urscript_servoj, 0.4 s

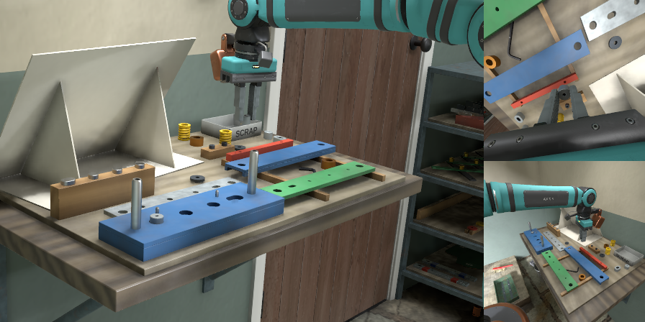R joints -23 6 91 0 83 13, 666 264 127, 0 0 -100, -18 98 0, 21. Base. Camera -734 896 493, 87 -39 -29, -39 -92 7
servoj([-0.4097, 0.1032, 1.5910, 0.0033, 1.4403, 0.2289])
rq_move(207)
set_base([0.000, 0.000, 0.0000])

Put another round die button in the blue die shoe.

servoj([-0.5543, -0.0083, 1.7362, -0.0001, 1.4090, 0.3524])
rq_move(255)
set_base([0.000, 0.000, -0.0001])
